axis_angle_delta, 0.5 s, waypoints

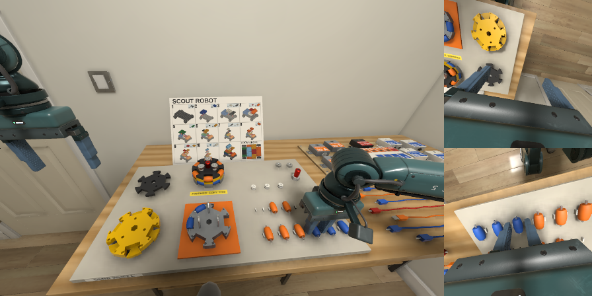R 321 -269 36, 1 0 -100, -1 100 0, 29. L 402 322 222, 0 0 -100, 0 100 0, 110. Base. Head -4 32. Camera 119 -6 426, 84 -6 -53, -7 -100 0

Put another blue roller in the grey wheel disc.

right position: 0.0 0.1 1.3; rotation: -0.52 -0.55 0.66 0.8; gripper: 1.0
base: 0.0 0.0 0.0
head: 0.1 0.2
